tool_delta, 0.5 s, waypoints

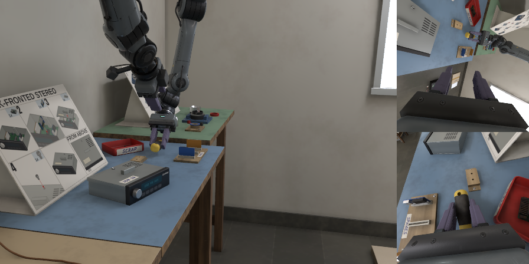R -141 403 1478, -14 67 -73, -98 0 20, 33. L -109 181 1152, 15 66 74, 14 -75 64, 50. Base. Camera 1262, 0 23 97, 100 -1 0

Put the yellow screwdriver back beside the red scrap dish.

R485499514500500499521 L500500500 B500500500
